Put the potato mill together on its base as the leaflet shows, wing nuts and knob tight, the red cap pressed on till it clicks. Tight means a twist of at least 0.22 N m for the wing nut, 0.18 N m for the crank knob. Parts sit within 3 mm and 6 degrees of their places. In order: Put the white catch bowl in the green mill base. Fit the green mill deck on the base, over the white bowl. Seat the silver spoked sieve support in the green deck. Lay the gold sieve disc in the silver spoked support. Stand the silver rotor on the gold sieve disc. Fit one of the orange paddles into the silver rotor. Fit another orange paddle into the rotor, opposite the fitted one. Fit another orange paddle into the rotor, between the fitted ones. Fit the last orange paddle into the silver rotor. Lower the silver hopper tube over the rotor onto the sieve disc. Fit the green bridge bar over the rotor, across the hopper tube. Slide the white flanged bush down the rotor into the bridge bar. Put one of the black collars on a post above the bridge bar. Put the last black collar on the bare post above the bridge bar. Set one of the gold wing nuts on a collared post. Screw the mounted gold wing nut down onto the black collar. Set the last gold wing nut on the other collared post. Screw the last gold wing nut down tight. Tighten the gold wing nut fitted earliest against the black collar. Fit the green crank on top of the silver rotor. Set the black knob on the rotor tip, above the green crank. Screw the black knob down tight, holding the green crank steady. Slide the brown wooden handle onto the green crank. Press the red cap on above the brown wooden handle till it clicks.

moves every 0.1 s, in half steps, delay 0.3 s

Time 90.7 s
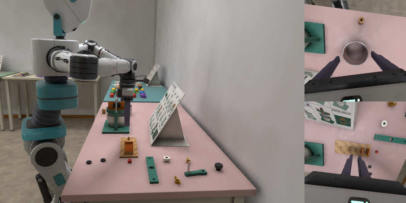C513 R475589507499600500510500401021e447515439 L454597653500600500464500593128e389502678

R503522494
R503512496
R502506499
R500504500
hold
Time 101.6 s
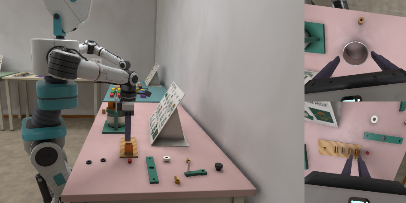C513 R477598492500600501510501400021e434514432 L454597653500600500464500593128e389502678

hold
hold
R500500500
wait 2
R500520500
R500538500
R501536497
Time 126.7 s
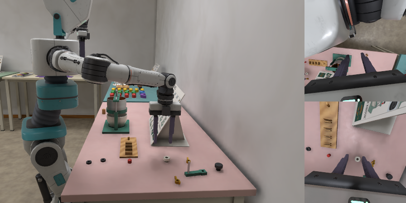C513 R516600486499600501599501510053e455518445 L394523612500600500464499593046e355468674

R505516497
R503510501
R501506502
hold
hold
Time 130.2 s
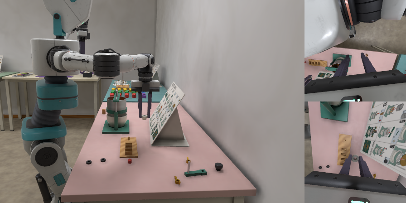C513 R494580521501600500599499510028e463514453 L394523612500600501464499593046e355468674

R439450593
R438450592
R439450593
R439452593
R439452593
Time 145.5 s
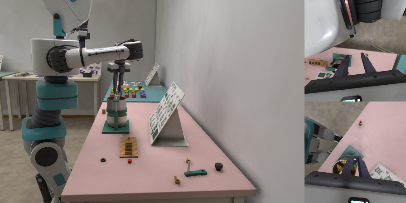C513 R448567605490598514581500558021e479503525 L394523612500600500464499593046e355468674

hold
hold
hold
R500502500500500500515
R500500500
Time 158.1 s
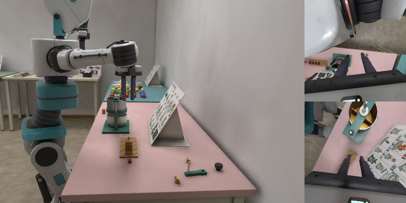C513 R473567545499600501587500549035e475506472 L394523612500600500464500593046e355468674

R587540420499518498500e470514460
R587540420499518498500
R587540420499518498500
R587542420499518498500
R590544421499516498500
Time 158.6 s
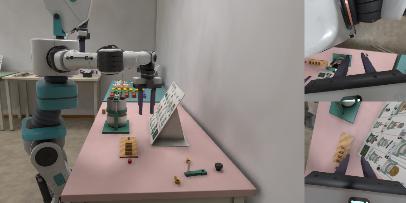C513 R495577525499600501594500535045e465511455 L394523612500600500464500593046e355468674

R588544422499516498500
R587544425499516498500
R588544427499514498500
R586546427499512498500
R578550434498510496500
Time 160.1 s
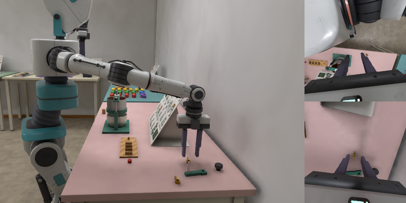C513 R544609480500600500600500508045e472523467 L394523612500600501464499593046e355468674

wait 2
R496518500
R491536500
R492534502
R499524503500500500462
R500514500
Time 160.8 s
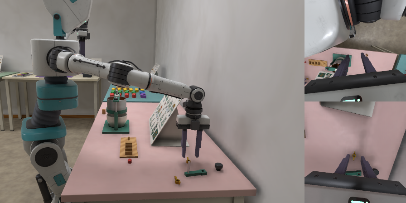C513 R544609480500600500600500508045e472524467 L394523612500600500464499593046e355468674

hold
hold
R500500500
hold
hold
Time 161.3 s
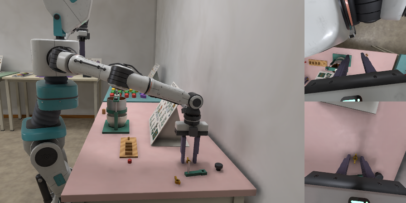C513 R543616481500600500600500508029e472526468 L394523612500600500464499593046e355468674

hold
R498496501e499490498
R496478505
R491456509
R471440527
R448432548
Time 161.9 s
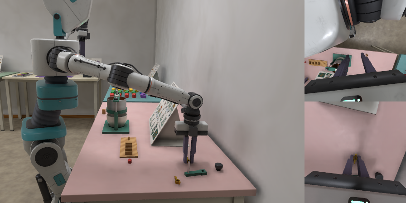C513 R543615481500600500600500508017e472526468 L395523612500600500464499593046e355468674

R433436562
R426442573
R423446581
R422448584
R424452588
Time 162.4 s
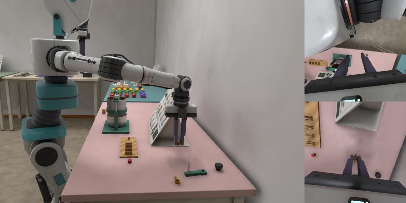C513 R530599492501600500600499508017e466518457 L394523612500600500464499593046e355468674

R428454590e510484515
R430456594501498502500e520484526
R431458597501498502500e525482534
R434460598e531486542
R437458599e536484556
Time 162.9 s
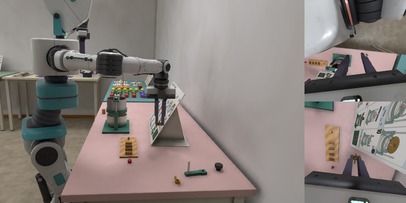C513 R512586513501600500600499508017e464514455 L394523612500600501465499593046e355468674

R438462601e538478568
R438464601
R439462602
R440464602
R441468603501498502500
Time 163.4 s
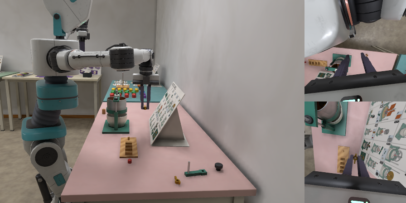C513 R493575541500600500600500509017e473509468 L394523612500600501464499593046e355468674

R439468602
R436468602
R435470600e500470604
R430472598
R429476596
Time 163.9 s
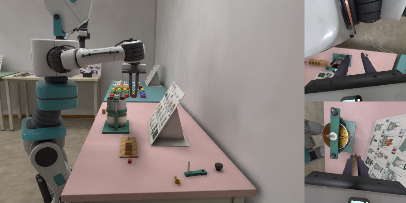C513 R474564572500600499600500510017e481503494 L395523612500600501464499593046e355468674

R431484588
R436492577
R452506555
R469514536
R487516518
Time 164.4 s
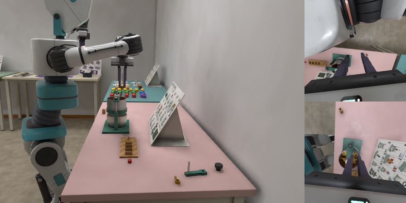C513 R455558598500600499600500510017e478496524 L394523612500600501464499593046e355468674

R495514507
R498510501
R500506500
R500502500
hold
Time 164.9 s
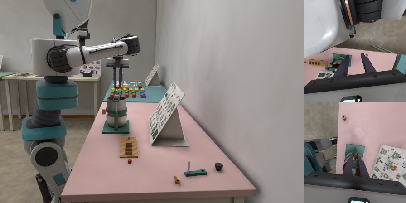C513 R449562605500600500600500510017e474497534 L394523612500600501464499593046e355468674

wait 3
R499502498
R499506498
R499510498
R499510498
R499510498
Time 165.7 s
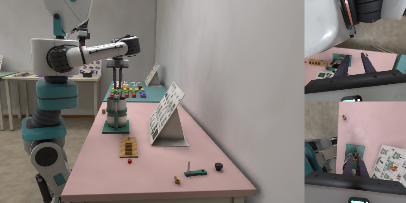C513 R449562605500600500600500510017e475498534 L394523612500600500464499593046e355468674

R500510500
R500508500
R500508500
R500508500
hold
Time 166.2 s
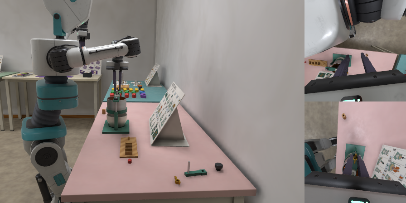C513 R448565604500600500600500510017e475499534 L394523612500600500464499593046e355468674

hold
R500504500500538500500
R500504500500576500500
R500504500500590500500
R500504500500592500500
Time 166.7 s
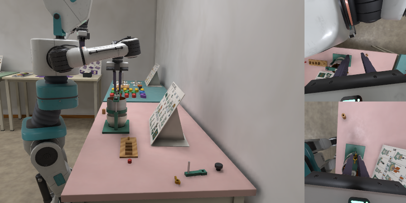C513 R448566604500600500600500506017e475500534 L394523612500600501464499593046e355468674

R500504500500592500500e496482500
R500504500500586500527
R502504499500554500500
hold
hold
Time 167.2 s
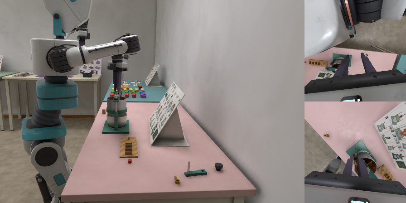C513 R448566604500600500576500435017e474496533 L394523612500600501464499593046e355468674

hold
hold
hold
R505496493
R511494490
R517496498500496500500
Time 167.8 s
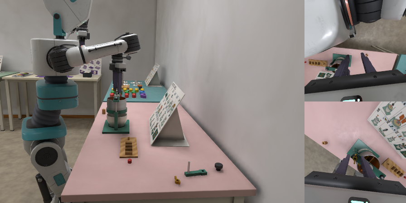C513 R449566604500600500559500419044e474495533 L394523612500600500464499593046e355468674

R521498509500494500500
R526500511500492500500
R531500506500490500500
R530500493500490500500
R525502482500490500500
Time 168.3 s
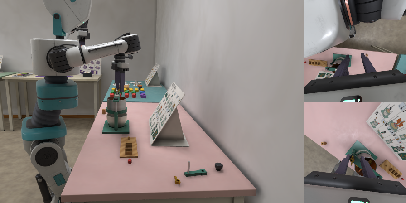C513 R453566604500600500561500421044e475495532 L394523612500600500464499593046e355468674

R517500473499492498500
R508500469499492498500
R497500472500490500500
R488500477500490500500
R483500480498490501500
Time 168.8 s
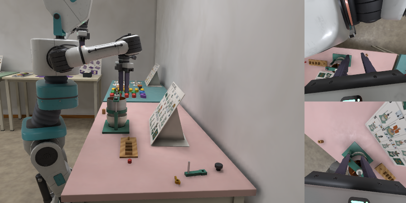C513 R459566601500600500568500427044e476497528 L394523612500600500464499593046e355468674

R481500481498490501500
R477500483500490500500
R474500489500492500500
R473500501498492501500
R473500514498490501500
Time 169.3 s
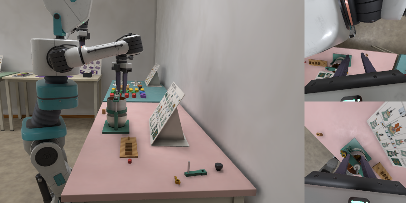C513 R455566595500600500575500434043e478496523 L394523612500600500464499593046e355468674

R476500524500490500500
R482500530500490500500
R496500531501490502500
R508500532501490502500
R515500528500492500500
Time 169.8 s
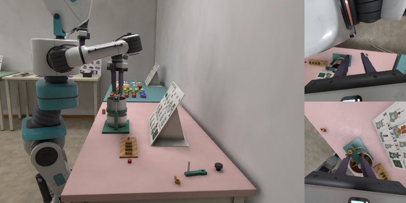C513 R449566597501600500580499440043e477496526 L395523612500600501464499593046e355468674

R518500526502492499500
R520502526502490499500
R522502525502490499500
R527500513500492500500
R530500500500492500500
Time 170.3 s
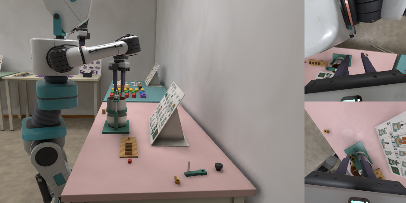C513 R451566604500600500585500447044e475497533 L394523612500600501464499593046e355468674

R531500490502492499500
R529500482502492499500
R516500475500490500500
R503500471499490498500
R495500473499492498500
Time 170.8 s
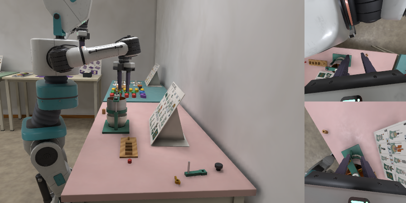C513 R458566607500600500589500455044e475499533 L394523612500600500464499593046e355468674

R491500475500492500500
R490500473498490501500
R487500475498490501500
R480500483500490500500
R473500492500490500500
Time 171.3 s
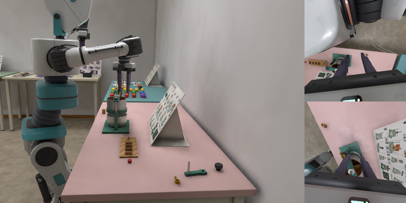C513 R459566599500600501593500463044e477499526 L394523612500600500464500593046e355468674

R470500502498490501500
R469500510498492501500
R478500509501494502500
R491500505
hold
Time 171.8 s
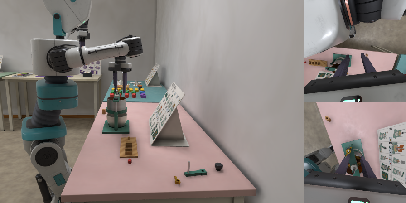C513 R453566597501600500596499472043e478498525 L395523612500600500464499593046e355468674

hold
R497500515500496500500
R494500528500492500500
R499500532500492500500
R502500530500492500500
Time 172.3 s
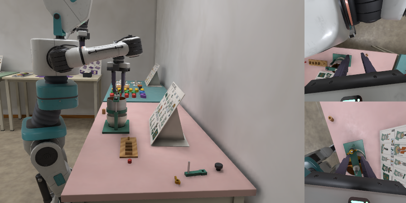C513 R451566598500600500597500474043e477498527 L394523612500600501464499593046e355468674

R505500531500492500500
R508500532502490499500
R515502528502490499500
R523502522500492500500
R529500512500492500500
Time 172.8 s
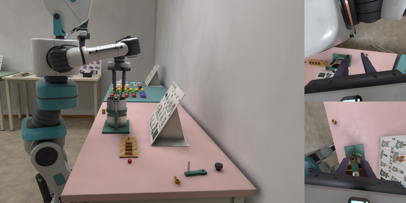C513 R451566606500600500598500483044e475499534 L394523612500600501464499593046e355468674

R530500502502492499500
R531500490502492499500
R526500482500490500500
R514500475500490500500
R502500474500490500500
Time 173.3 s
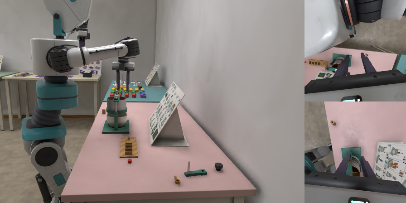C513 R457566610500600500600500490044e474500537 L394523612500600501464499593046e355468674

R499500473499492498500
R499500473499492498500
R495500473500490500500
R489500474500490500500
R477502483498490501500
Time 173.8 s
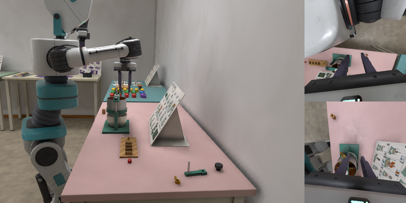C513 R460566603500600500600500500044e476501530 L394523612500600500464500593046e355468674

R469500494498490501500
R467500502498490501500
R467500511498490501500
R475500522501490502500e491496525
R486500530501492502500e489494526
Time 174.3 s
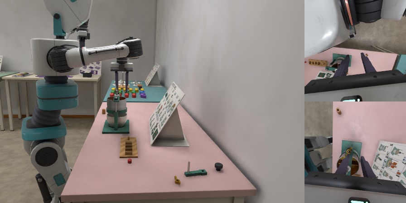C513 R455566599501600500600499509043e478500527 L395523612500600500464499593046e355468674

R494500531500492500500
R496500531500490500500
R497500533500490500500
R502500533502492499500
R514500527502492499500
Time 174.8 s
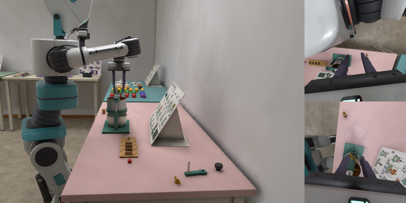C513 R451566605500600500598500518044e475499533 L394523612500600501464499593046e355468674

R524500519500490500500
R529502512500490500500
R532502506502492499500
R529500491502492499500
R521500480500492500500
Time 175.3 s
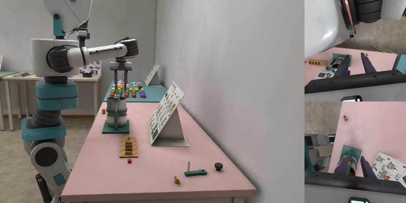C513 R453566612500600499596500527044e472500539 L394523612500600501464499593046e355468674

R514500475500490500500
R509500475500490500500
R509500475499490498500
R507500474499490498500
R495500473500492500500
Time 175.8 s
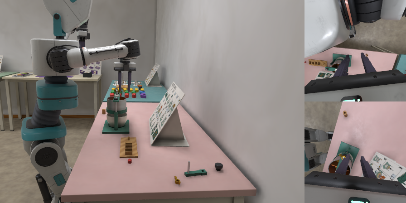C513 R459567609500600500594500535044e475501535 L394523612500600500464500593046e355468674

R483500477500492500500
R475500482500490500500
R469500489498490501500
R469500501498490501500
R470500516498490501500
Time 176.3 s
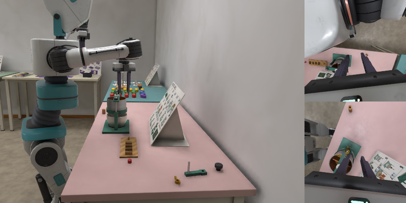C513 R458567602501600501590499543043e477501529 L395523612500600500464499593046e355468674

R476500524498490501500
R482500525501490502500
R483500527501492502500
R485500528500492500500
R492500531500490500500
